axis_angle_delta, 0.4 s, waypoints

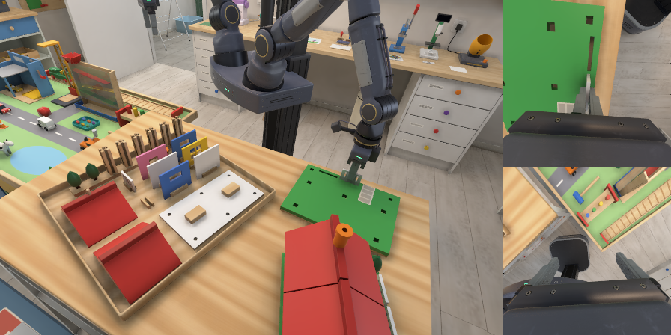R 373 -242 1050, 0 0 -100, 0 -100 0, 110. L 33 638 810, 1 -2 -100, -86 -51 0, 5. Base. Camera 619 1011 1345, -40 -65 -65, -87 49 4

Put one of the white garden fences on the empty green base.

right position: 0.1 0.0 0.0
left position: 0.0 0.0 -0.6; rotation: 0.97 0.25 0.01 0.2; gripper: 0.0
base: 0.0 0.0 0.0
